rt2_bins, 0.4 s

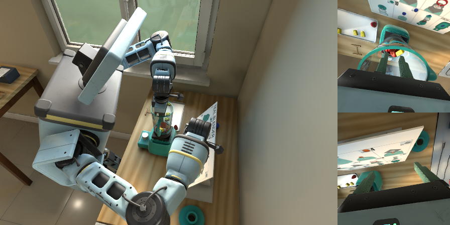R 470 -199 251, 1 1 -100, -20 -98 -1, 108. L 350 50 245, 0 0 -100, -22 -97 -1, 30. Base. Camera 337 -618 1005, 4 68 -74, 100 -5 1

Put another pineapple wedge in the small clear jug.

0 128 128 128 128 128 128 5 128 128 137 128 128 128 186 128 128 128
